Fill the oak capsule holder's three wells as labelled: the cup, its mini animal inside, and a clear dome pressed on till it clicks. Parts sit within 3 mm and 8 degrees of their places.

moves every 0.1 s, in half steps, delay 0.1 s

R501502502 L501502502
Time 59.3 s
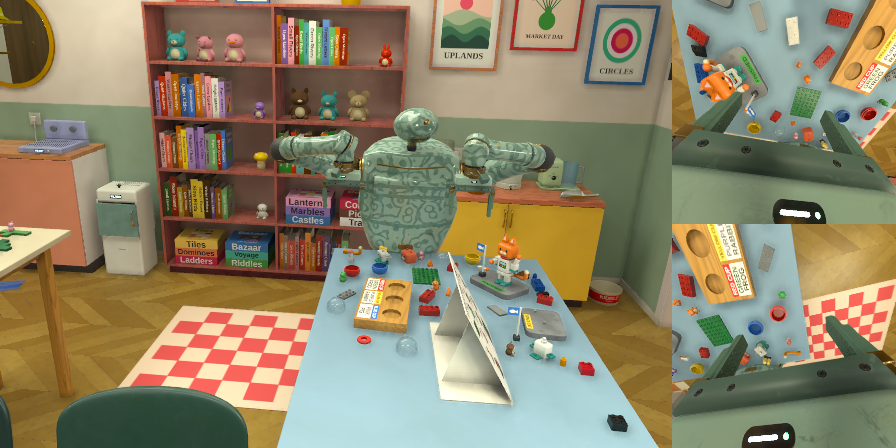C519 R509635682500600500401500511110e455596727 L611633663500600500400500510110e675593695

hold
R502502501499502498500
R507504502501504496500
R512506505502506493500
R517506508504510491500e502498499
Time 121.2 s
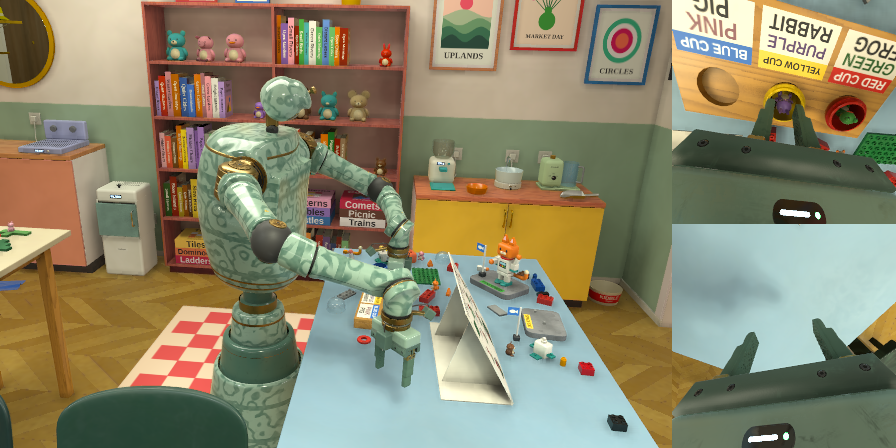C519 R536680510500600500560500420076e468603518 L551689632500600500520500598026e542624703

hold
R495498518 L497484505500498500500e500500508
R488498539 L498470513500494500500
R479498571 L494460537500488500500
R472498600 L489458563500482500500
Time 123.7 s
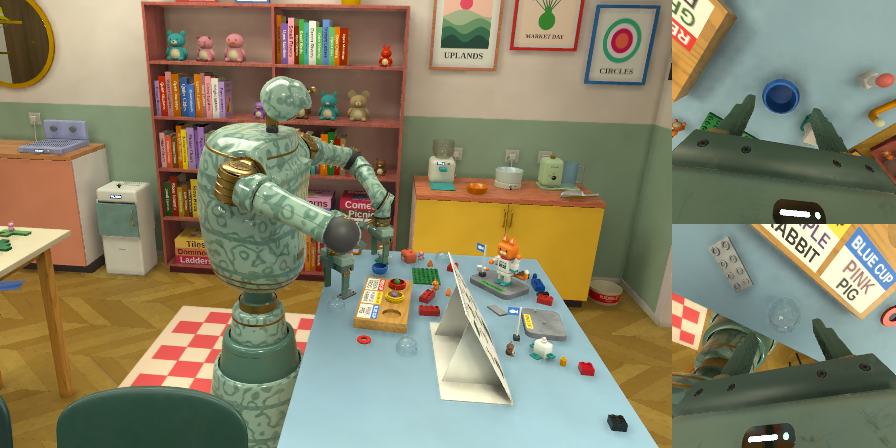C519 R504687629500600499560499420076e506614560 L544689702500600500461500592077e517610765

R500498500
R500498500
hold
hold
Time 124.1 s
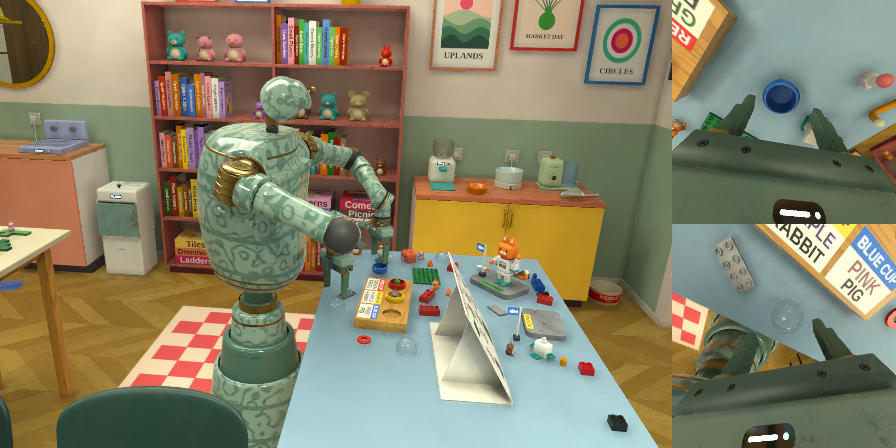C519 R504687630500600500560500420076e506614560 L544689702500600500461500592077e517610765

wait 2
R500498500
hold
R498498499
R498498499
hold
R500500500
R500508500
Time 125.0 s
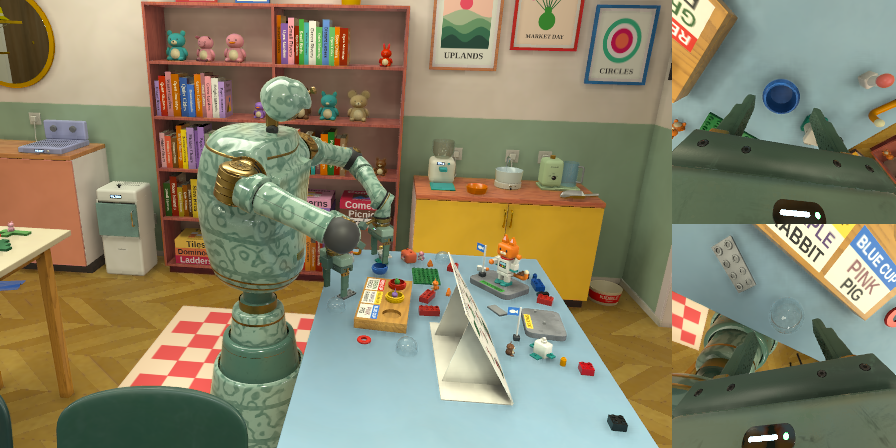C519 R504687629500600500560500420076e506614560 L544689702500600500461500592077e517610765

R499516498
R501526496
R503534495
R501538496
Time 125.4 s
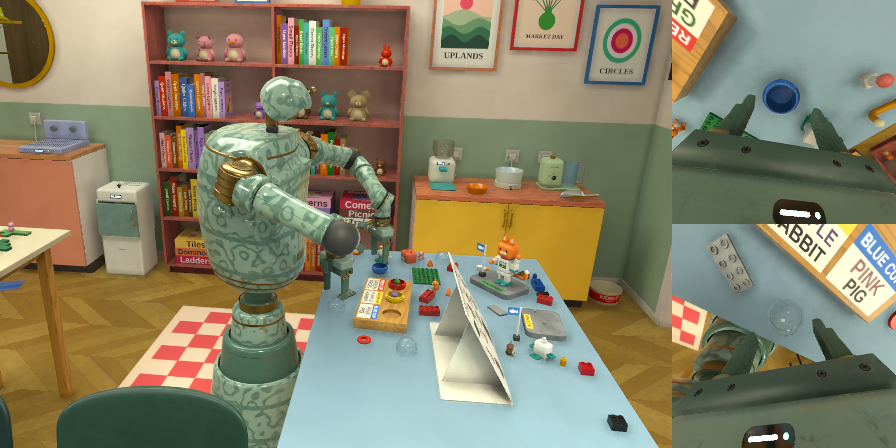C519 R504690629500600500560500420076e505617560 L544689702500600500461500592077e517610765

R501536496
R501530498
R499522498
R498514501
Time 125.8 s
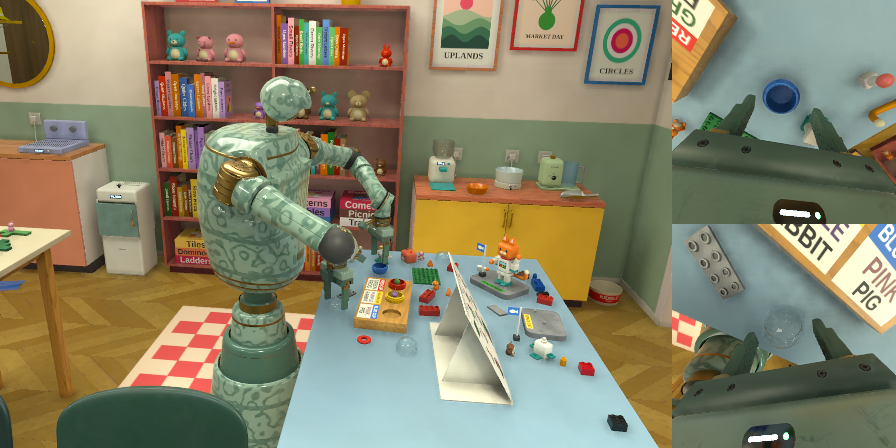C519 R504699628500600500560500420076e502622560 L544689702500600500461500592077e517610765

R498508501
R500504500
hold
R500500500
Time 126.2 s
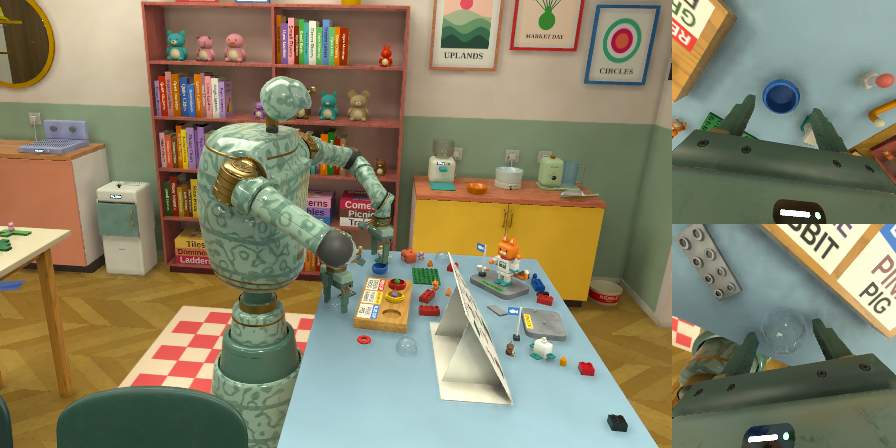C519 R504700628500600500560500420076e502623560 L544689702500600500461500592077e517610765

R498500501500500500476
hold
R500498500
hold
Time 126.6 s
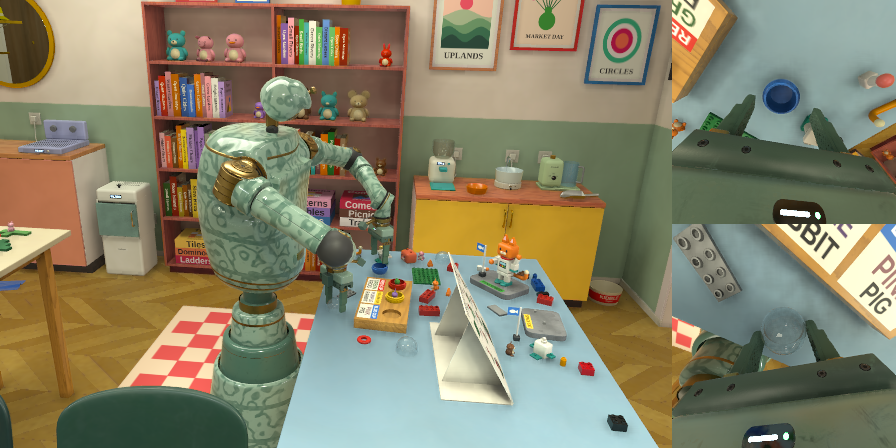C519 R504701628500600500560500420057e502623560 L544689702500600500461500592077e517610765

hold
R500500500502500499495
hold
R498500501500500500500
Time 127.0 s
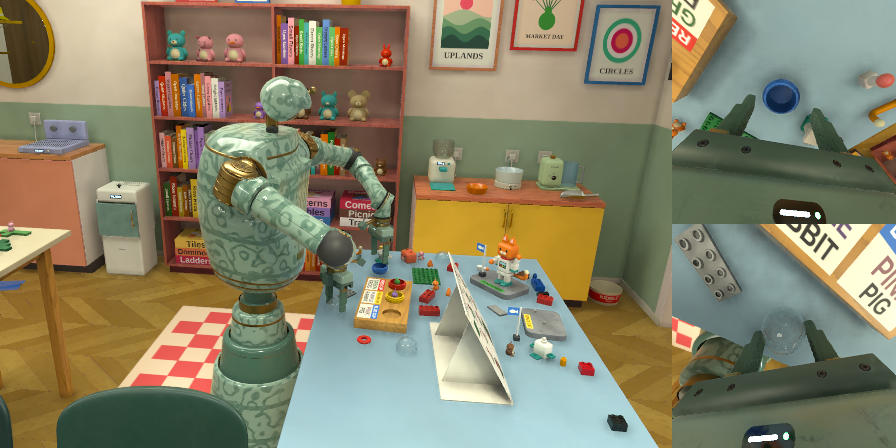C519 R504701628500600500560500420057e502623560 L544689702500600500461500592077e517610765

hold
R500496500
R504486499
R508470500
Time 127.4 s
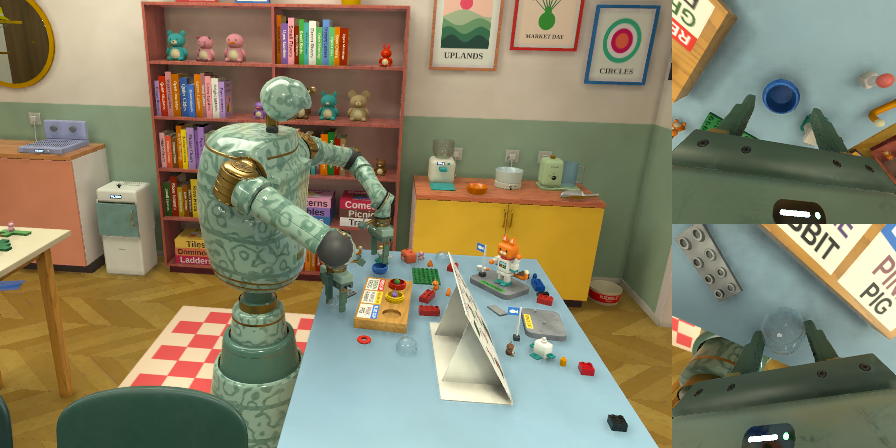C519 R504700628500600500560500420057e502623560 L544689702500600500461500592077e517610765

R526450503e512470499
R547434505
R573432506
R594440508
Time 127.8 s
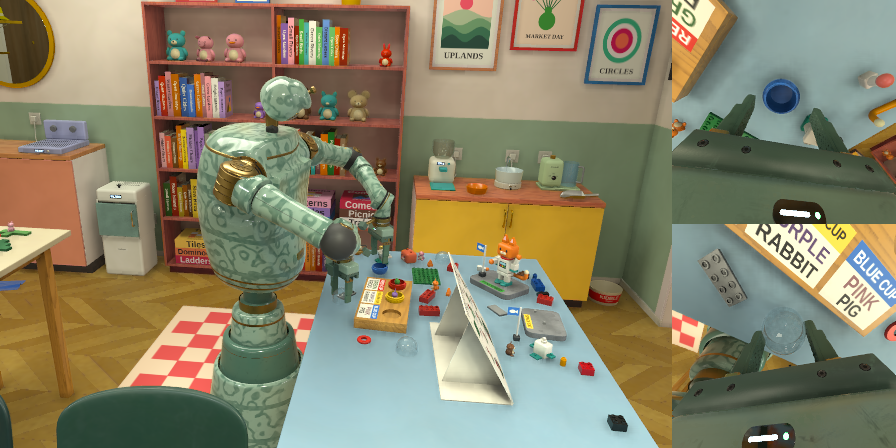C519 R510691629500600500560500420057e505617559 L544689702500600500461500592077e517610765

R611460510
R620476511
R615490510
R605498509499500498500
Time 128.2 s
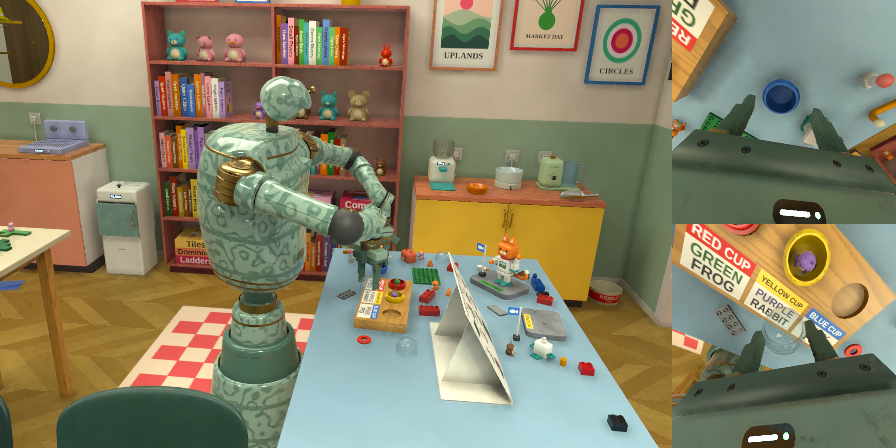C519 R536681631499600500560501420057e510610567 L544689702500600500461500592077e517610765

R577502507
R547500505
R521500502
hold
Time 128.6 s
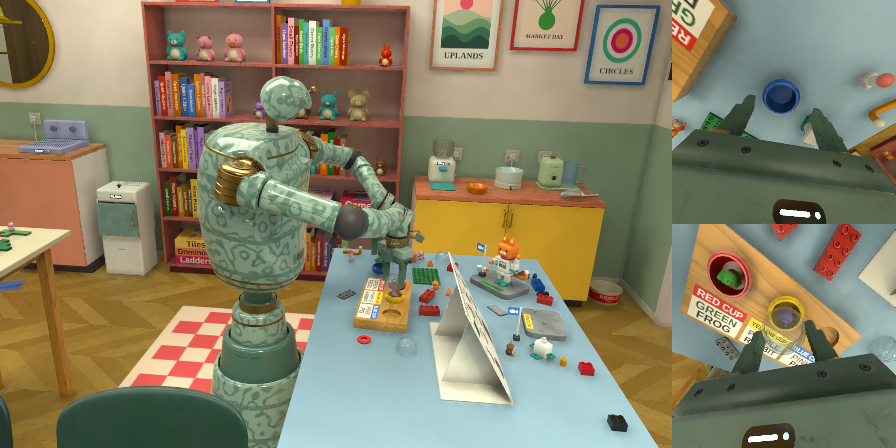C519 R550681632499600500560500420057e511610574 L544689702500600500461500592077e517610765

hold
hold
hold
R499508498
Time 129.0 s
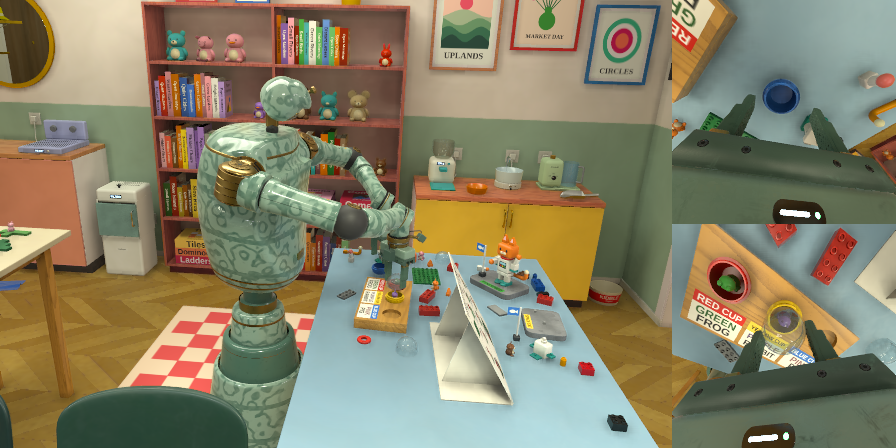C519 R551681632500600500560500420057e511610574 L544689702500600500461500592077e517610765

R499516498
R500522500
R500526500
R498524499
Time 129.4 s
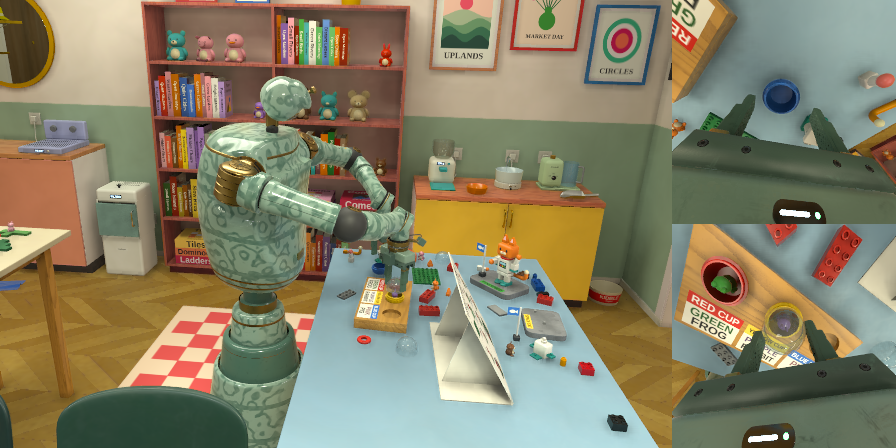C519 R551686632500600500560500420057e511613575 L544689702500600500461500592077e517610765

R498520499
R500514500
R500510500
R500506500
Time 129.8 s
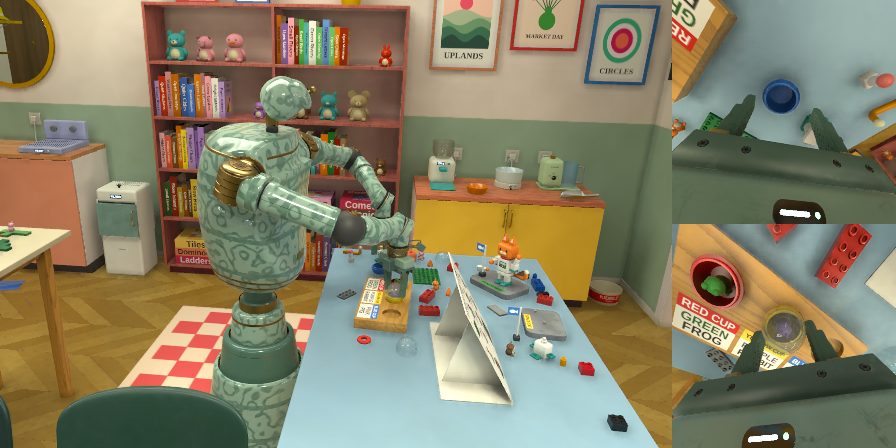C519 R551689632500600500560500420057e510615576 L544689702500600500461500592077e517610765

R499510498
R500508500
R498508499
hold
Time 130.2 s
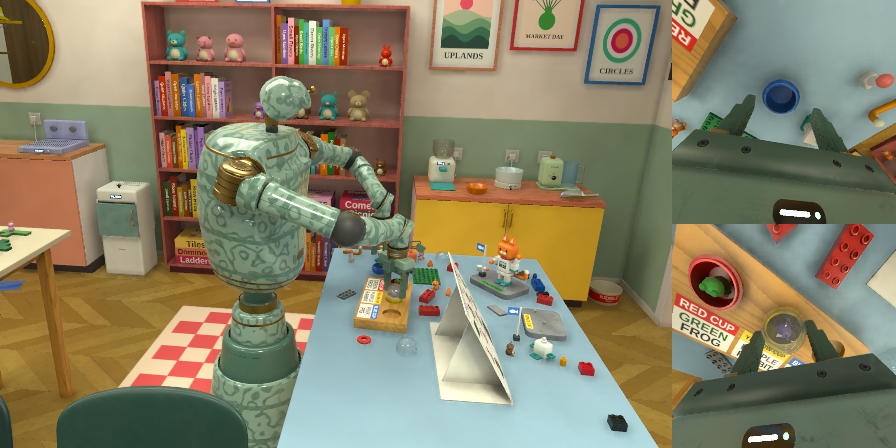C519 R551690632501600500560500420058e510616576 L544688702500600500461500592077e517610765

R499508498
hold
hold
R499504498
R499502498499500502518
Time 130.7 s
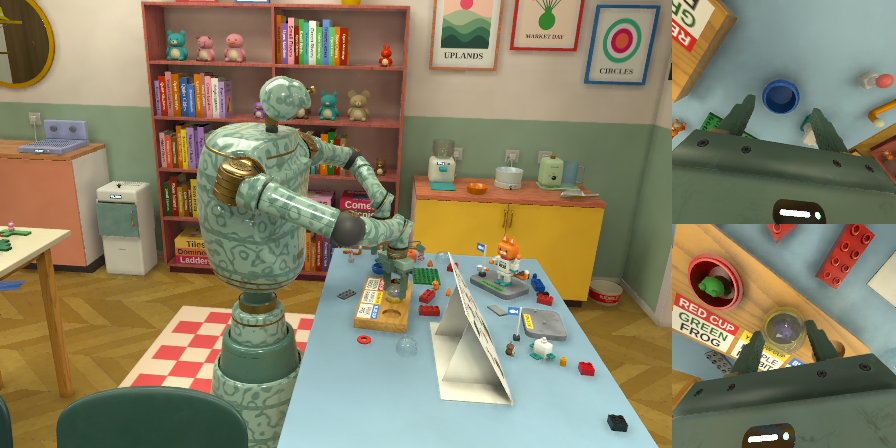C519 R551690632501600500560500420059e510616576 L544689702500600500461500592077e517610765

R499500498
R500500500500500500500
hold
hold
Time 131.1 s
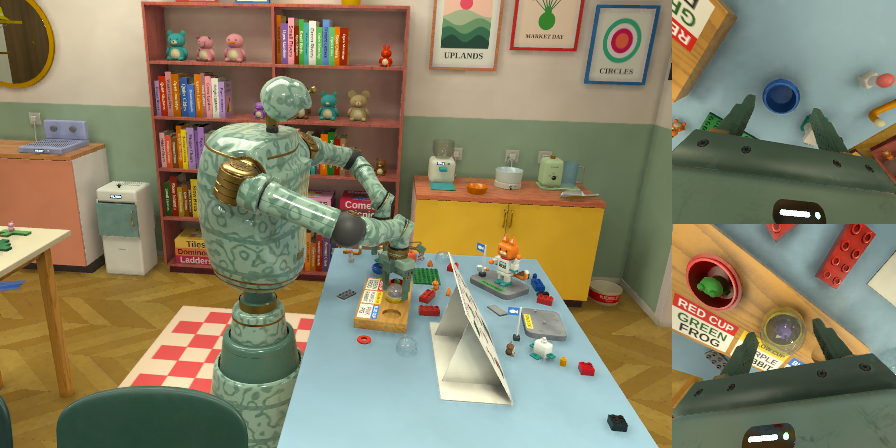C519 R551690632500600500560500420077e510616576 L544689702500600500461500592077e517610765

hold
L500508500
L499518498
L501530496
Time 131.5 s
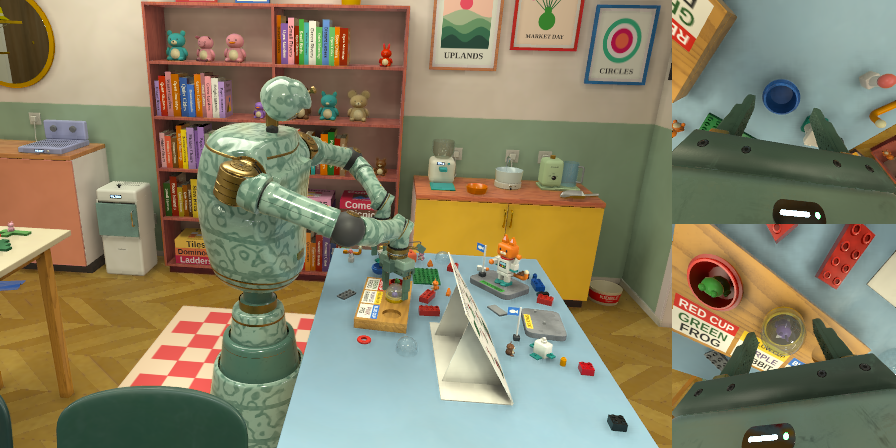C519 R551690632500600500560500420077e510616576 L544690701500600500461500592077e517610765

L503536495
L501532496
L500524500
L500516500
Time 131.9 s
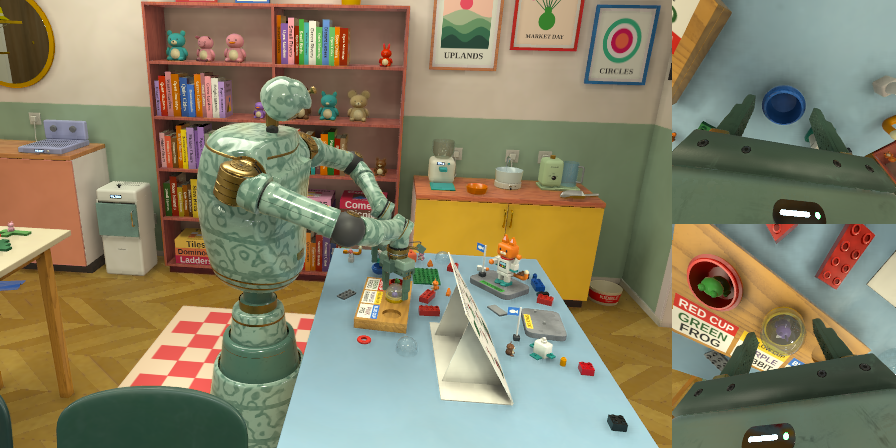C519 R551690632500600500560500420077e510616576 L545697701500600500461500592077e518614762

L500510500
L499504498
hold
L498500501
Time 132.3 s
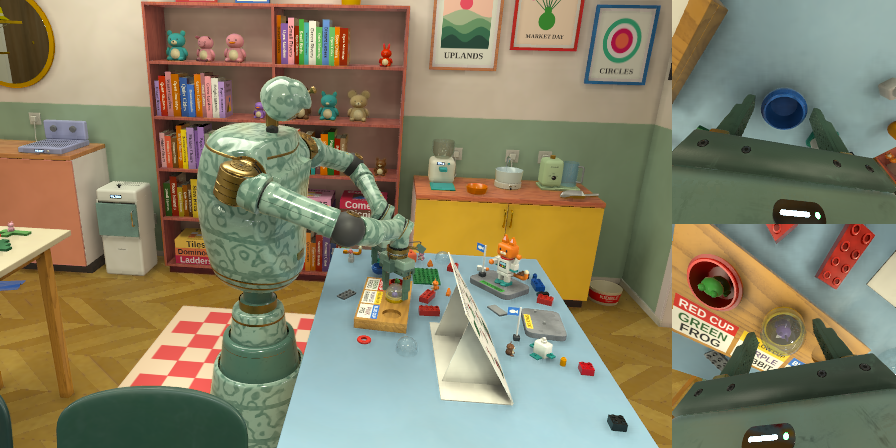C519 R551690632500600500560500420077e510616576 L545699701500600500461500592077e519615762

L498500501500500500479
hold
L500498500
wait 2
L500500500500500500496
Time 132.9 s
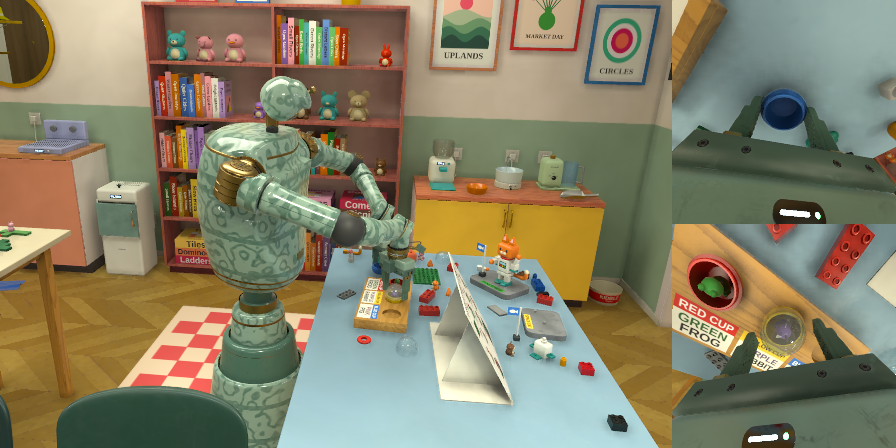C519 R551690632500600500560500420077e510616576 L545699701500600500461500592059e519615762

hold
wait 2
R494484495 L497484497
R490468488 L497466490
R482456466 L492446471
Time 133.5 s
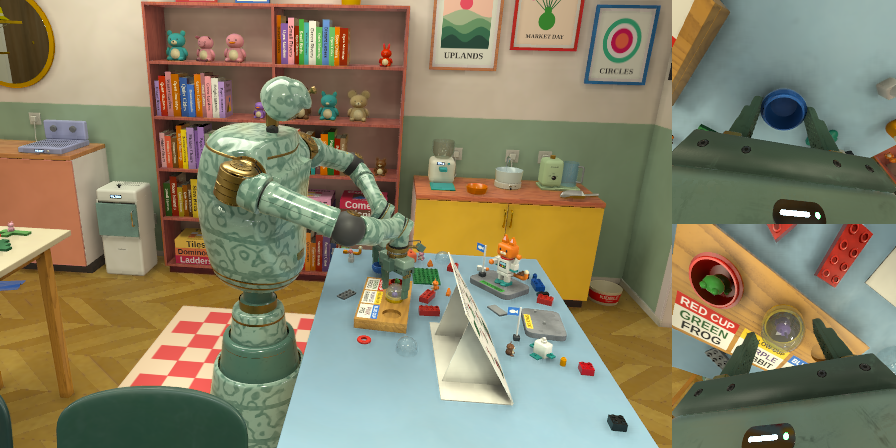C519 R550687631500600500560500420077e510614574 L545695700500600500461500592059e519614762

R473456443 L487432448
R474464416 L481432420500498500500
R479478398 L475444399
R484490388 L471462386
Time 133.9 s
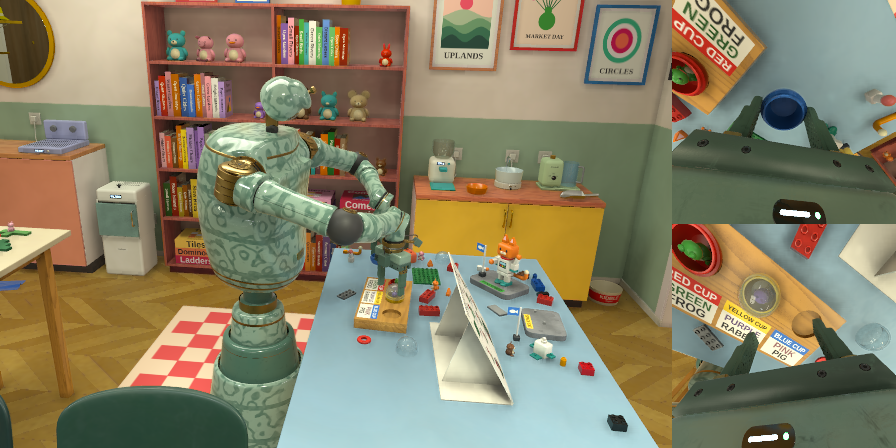C519 R546680618500600500560500420077e508609561 L541683687500600500460500592059e524613758

R490496384 L469476380
R493500381 L470486373
R492502379 L471492371
R492504379 L474496372
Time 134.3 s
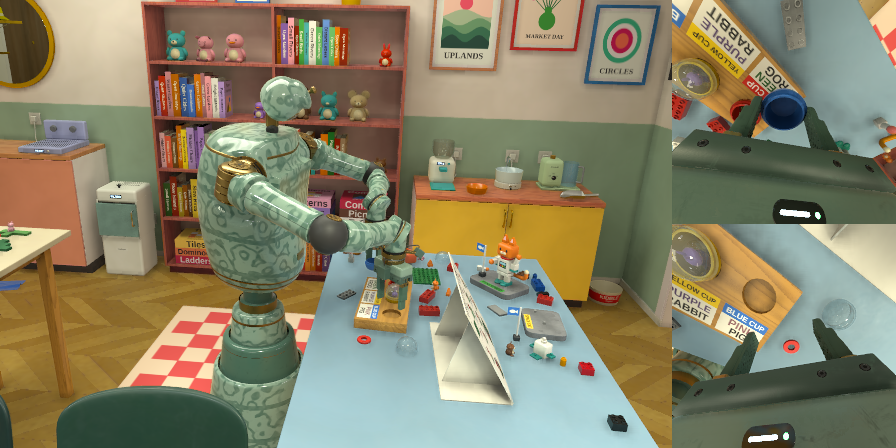C519 R543679593500600501560500420077e498608543 L535679661500600501460499592059e537618736

R491504382 L476498374
R492504394 L487502375
R494502406 L500506377
R497502432 L521512386
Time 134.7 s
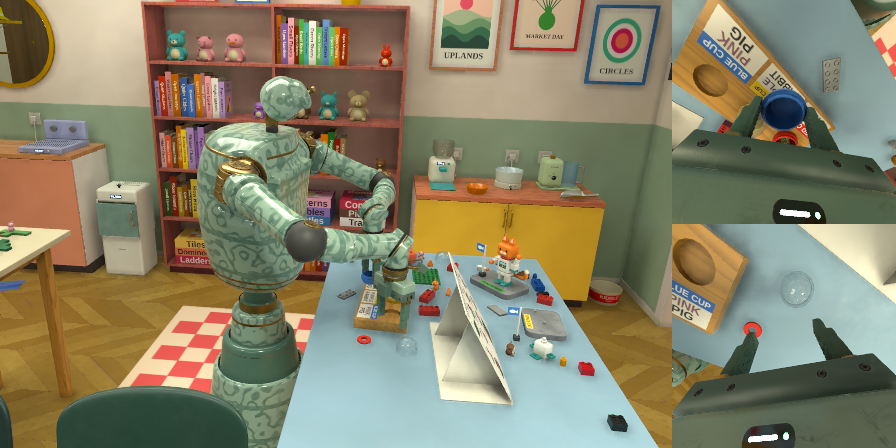C519 R542680569500600501560501420077e486607530 L531679634500600501460499592059e543620708

R499502459 L541518397
R499500482 L559524414
L565528436
L552526458
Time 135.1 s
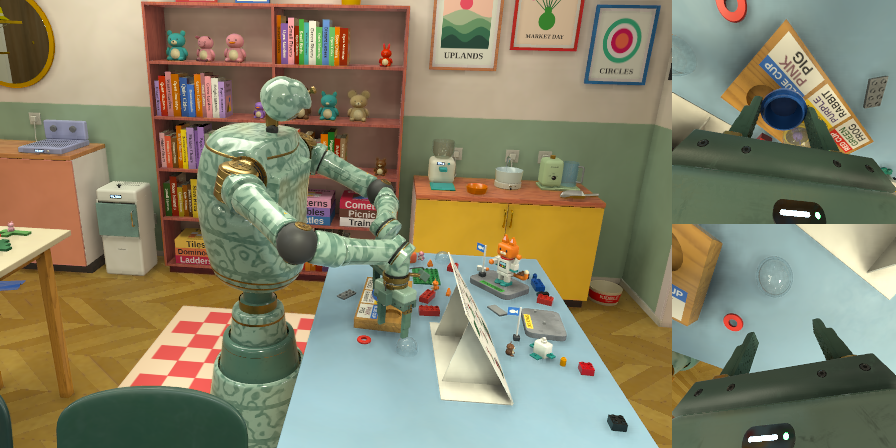C519 R541680561500600501560501420077e481607526 L542684612499600501460499592059e539623683

L535518477
L519510493
hold
hold
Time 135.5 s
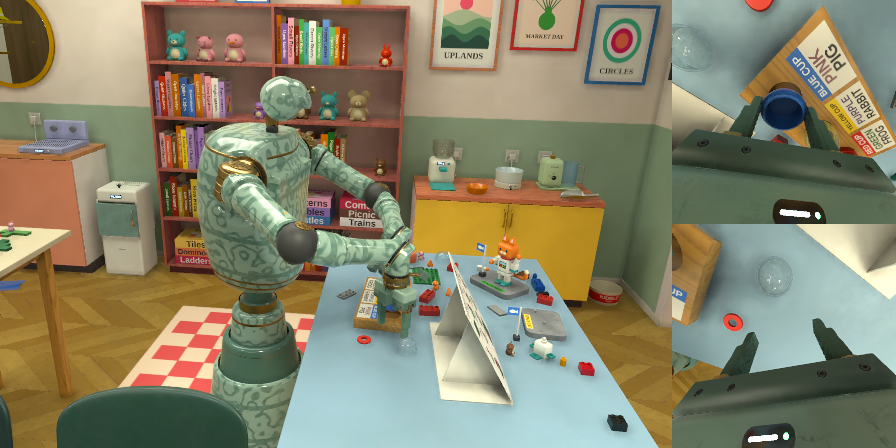C519 R541680561500600500560500420077e481607526 L546686608500600500460500592059e538623680

hold
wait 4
R499498502
hold
hold
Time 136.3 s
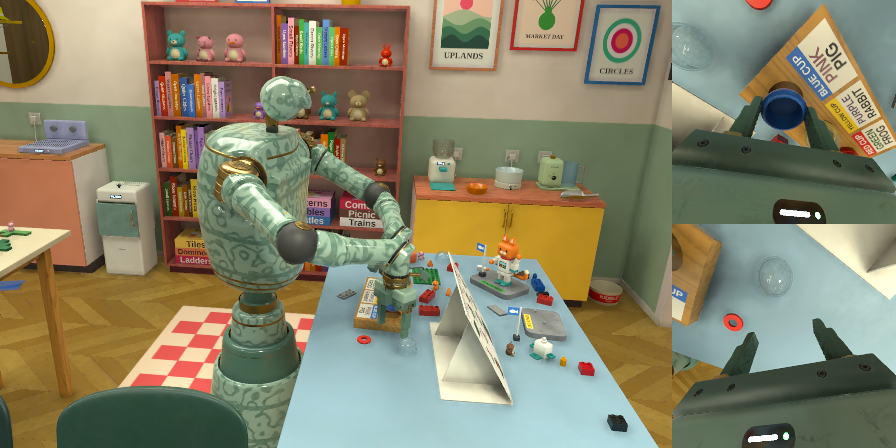C519 R541680561500600500560500420077e481607526 L546686608500600500460500592059e538624680

hold
L498504501
L498512501
L499520502
L497524503
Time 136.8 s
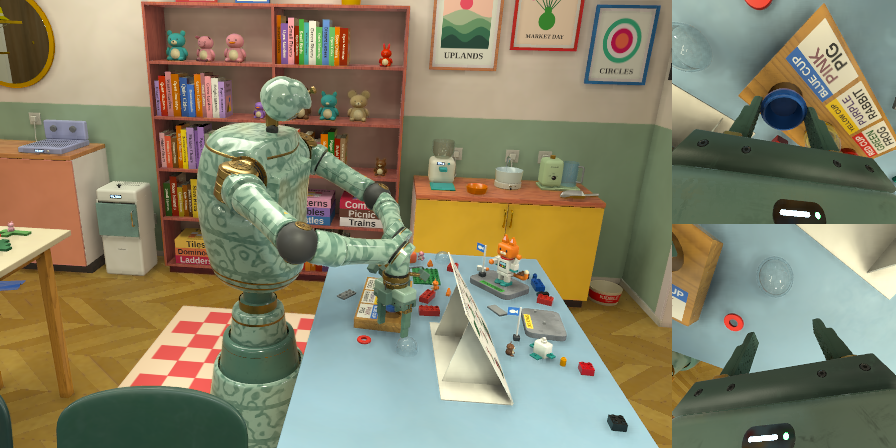C519 R541680561500600500560500420077e481607526 L546688608500600500460500592059e537625680

L497522503
L498518501
L500512500
L500508500
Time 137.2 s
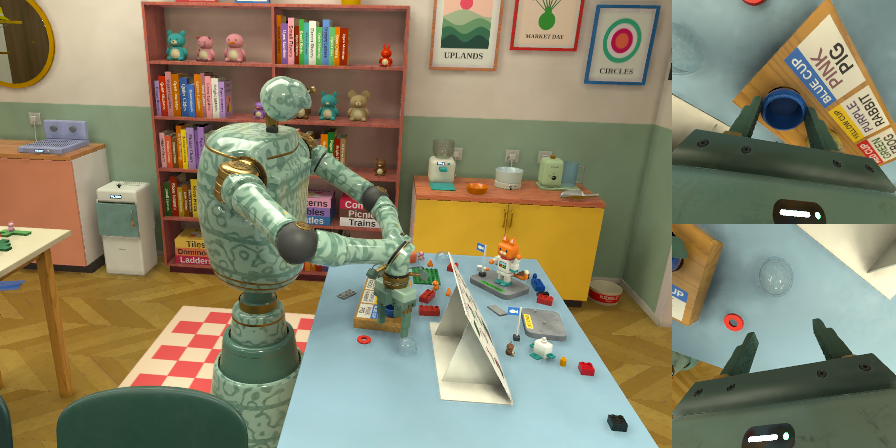C519 R541680561500600500560500420077e481607526 L546693609500600500460500592059e536627680

hold
L498502501500502500518
hold
hold
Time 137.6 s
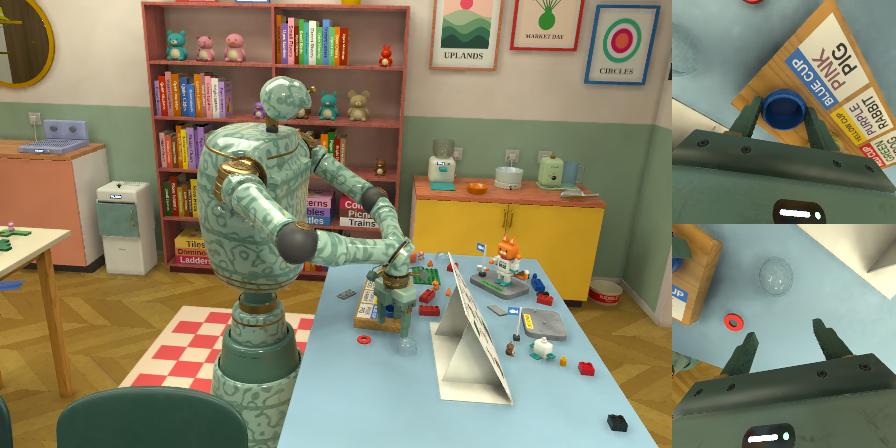C519 R541680561500600500560500420077e481607526 L546694609500600500461500592076e535627679

hold
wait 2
L501484504500498500500
L503466512500494500500
L508444529500492500500
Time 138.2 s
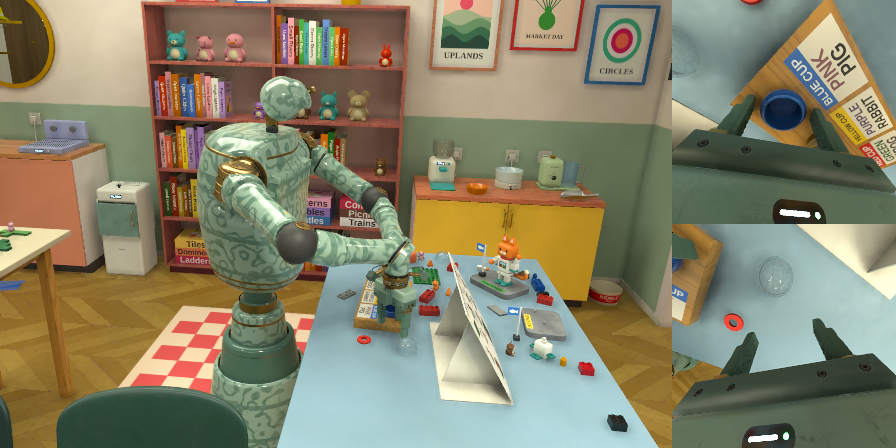C519 R541680561500600500560500420077e481607526 L546693609500600500460500592077e536627680

L511428547500488500500
L521430571500484500500
L528446590500484500500
L532466603501484502500
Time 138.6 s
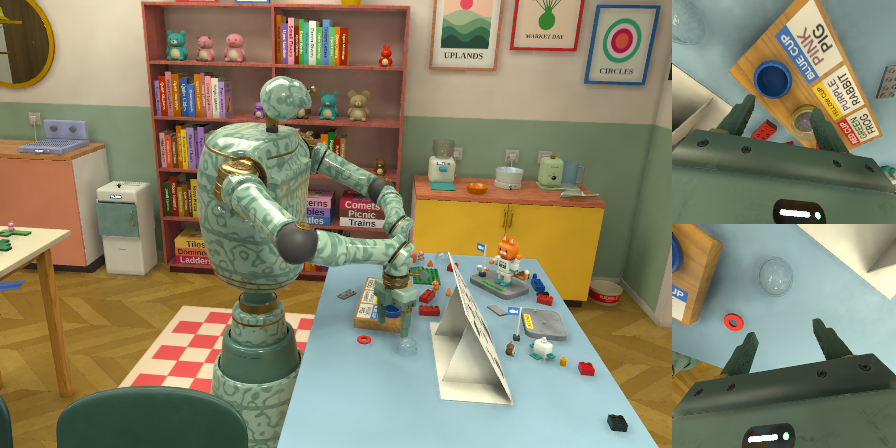C519 R541680561500600500560500420077e481607526 L550678621500600500451501587077e544619696

L534482609501482502460
L535494613501482502460
L535500615501484502462
L536504617502484499500
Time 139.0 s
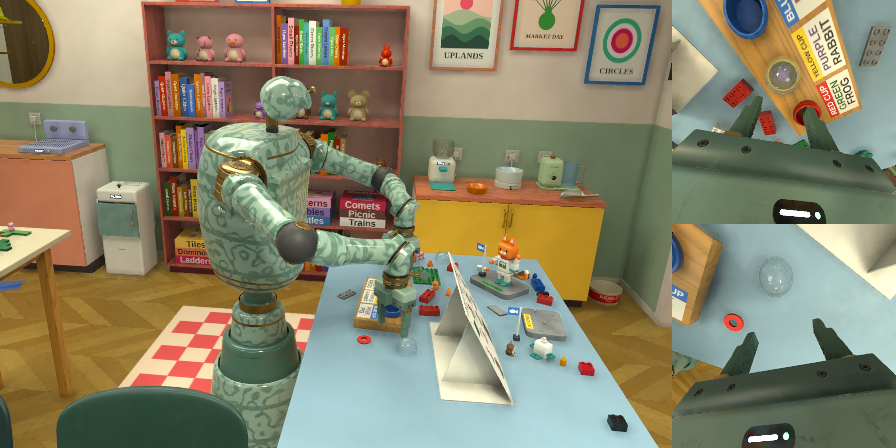C519 R541680561500600500560500420077e481607526 L557675644500600499440501580037e544616719

L536506617502484499500
L538508616501482502500
L538508616501482502500
L536508617502484499500
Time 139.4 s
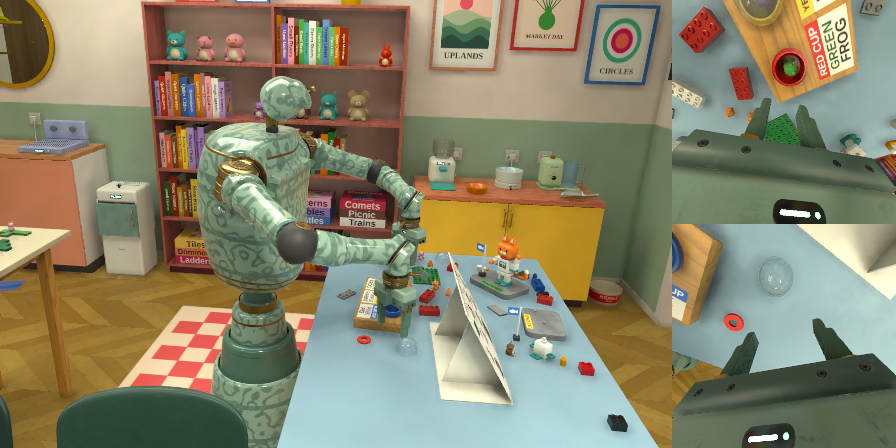C519 R541680561500600500560500420077e481607526 L566676669500600499431500572036e538614738

L536508617502484499500
L537508614502484499500
L537508614500484500500
L537508614500482500500
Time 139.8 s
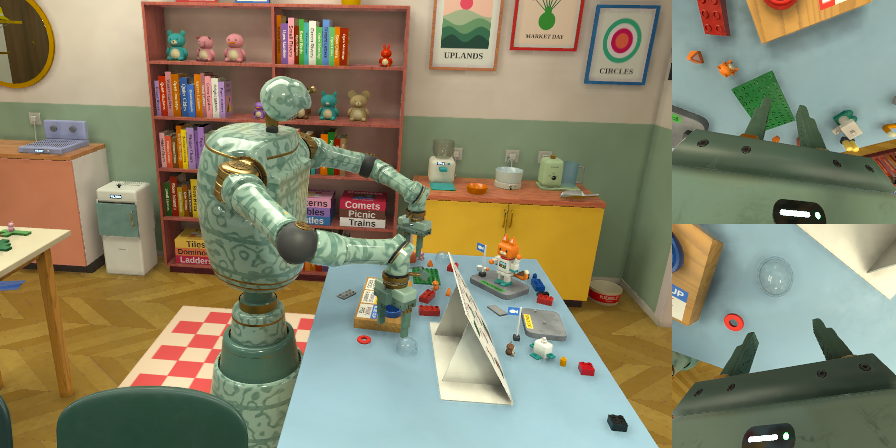C519 R541680561500600500560500420077e481607526 L574678693500600500423500564036e530611752

L535510615502482499500
L535512613502484499500
L534514611500484500500
L531516599500484500500
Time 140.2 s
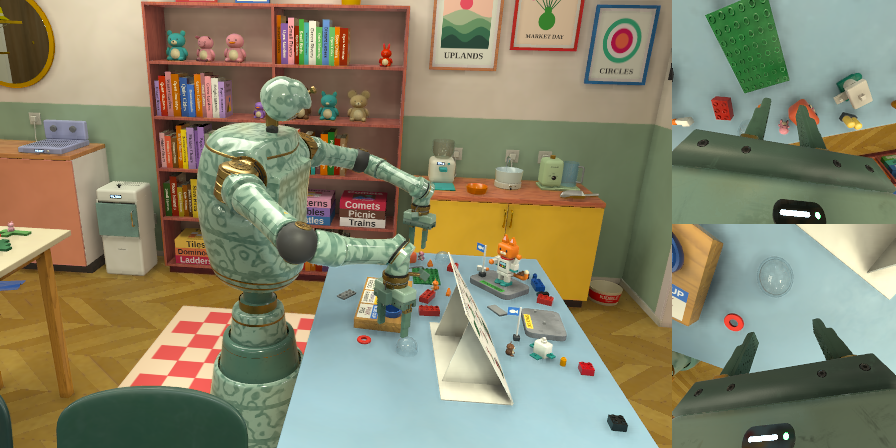C519 R541680561500600500560500420077e481607526 L581681715500600500416500554036e525610758

L526520584502486499500
L519518557501490498500
L510514535
L504508515
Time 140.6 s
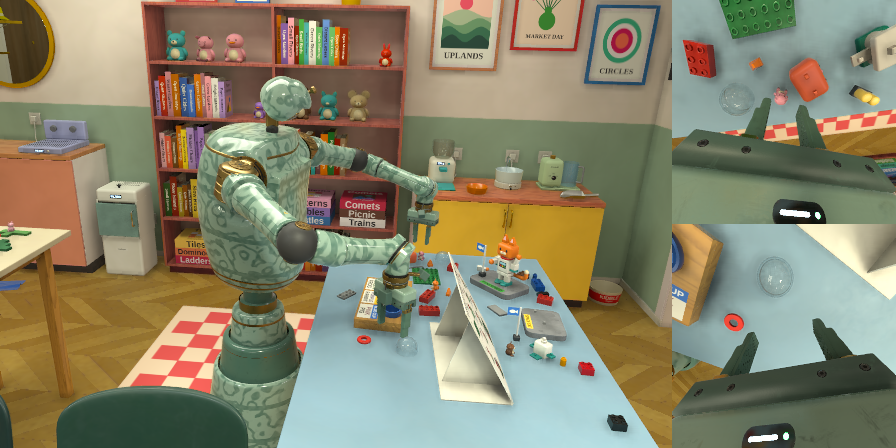C519 R541680561500600500560500420077e481607526 L587685734500600500411500545036e522610760

hold
hold
hold
hold
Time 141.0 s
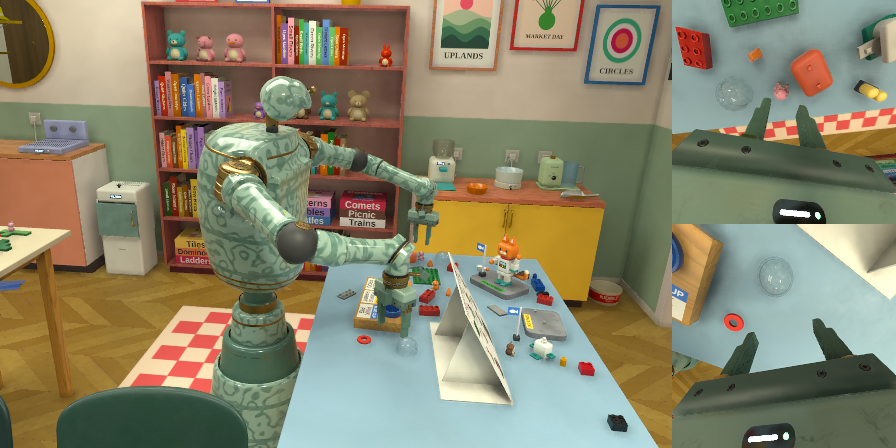C519 R541680561500600500560500420077e481607526 L588686735500600500411500545036e523610760

L501506498500498500500
L501516498
L503528495
L502534493
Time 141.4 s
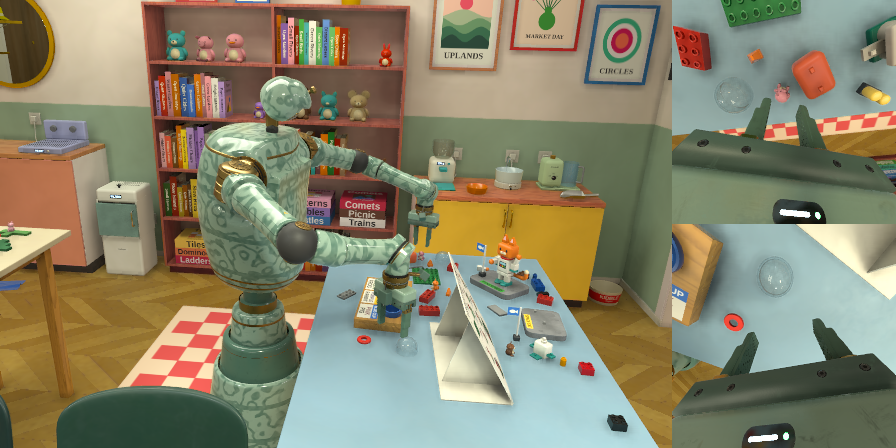C519 R541680561500600500560500420077e481607526 L588688734500600500410500545036e523611760

L501530496
L501524498
L500516500
L500510500
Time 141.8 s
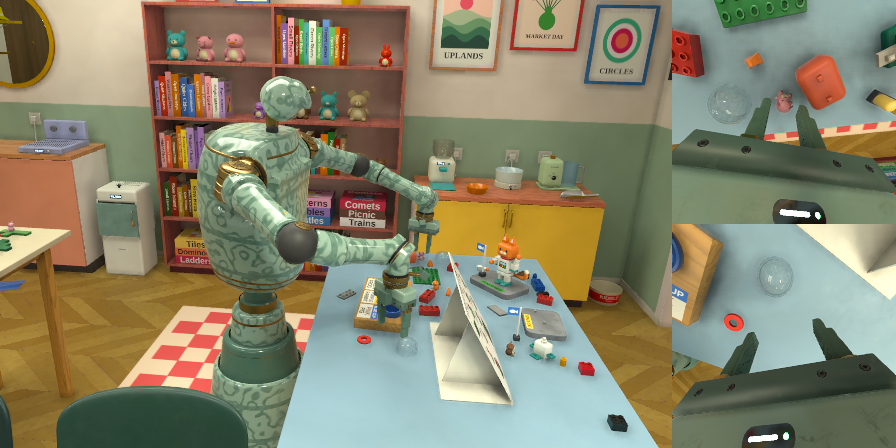C519 R541680561500600500560500420077e481607526 L589695734500600500410500545036e524614757

hold
hold
L498498501500500500481
hold
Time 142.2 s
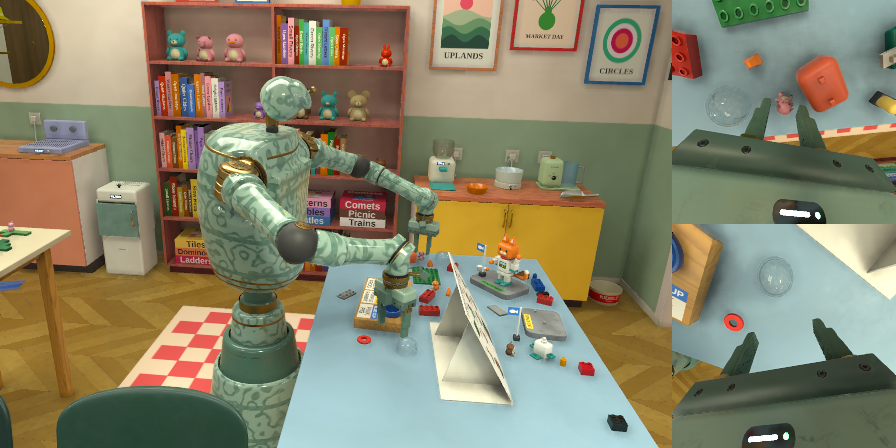C519 R541680561500600500560500420077e481607526 L589695734500600500410500544022e524615757

hold
hold
L500498500500500500493
L500498500500500500504
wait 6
L499486496500504500500
L498470492500508500500
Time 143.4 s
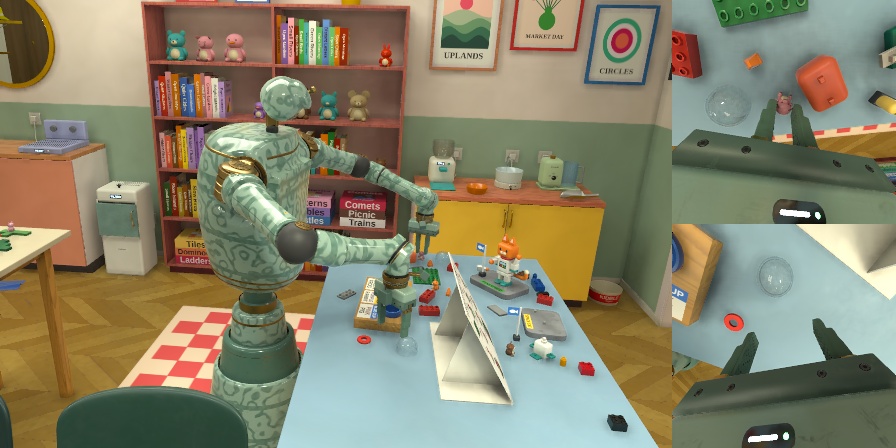C519 R541680561500600500560500420077e481607526 L589695734500600500410500544022e524615757

L493450477500512500500
L489438455500518500500
L483440428500524500500
L475452405501528502500
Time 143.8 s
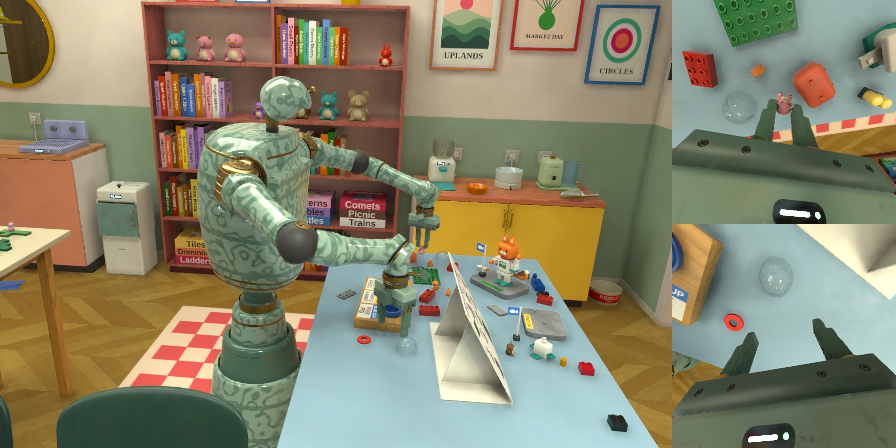C519 R541680561500600500560500420077e481607526 L587686728501600500415501553022e524611759

L471464392501530502500
L467472387498530501500
L464478383498530501500
L464480383498530501500e537502454
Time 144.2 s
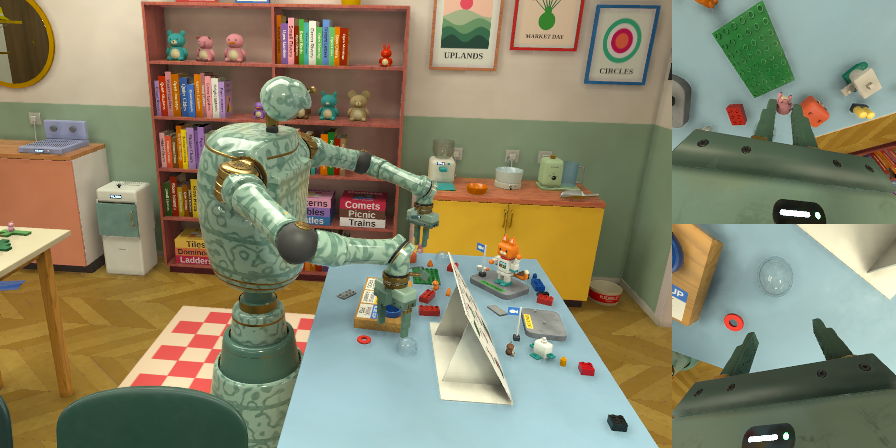C519 R541680561500600500560500420077e481607526 L581677706500600500428500570022e528611755

L464480381501530502500
L464480381500530500500
L463482379498530501500
L463484379498530501500
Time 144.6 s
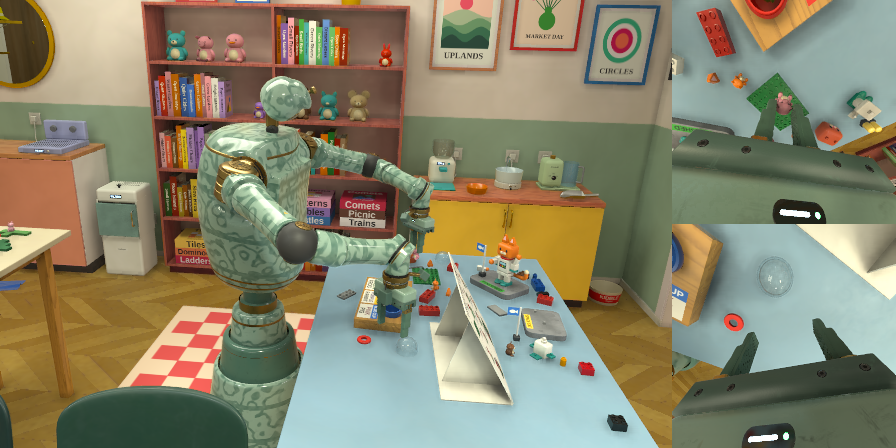C519 R541680561500600500560500420077e481607526 L572673678500600500448500585022e538612739

L463484379500528500500
L464484381500528500500
L462486382500530500500
L462488384498530501500
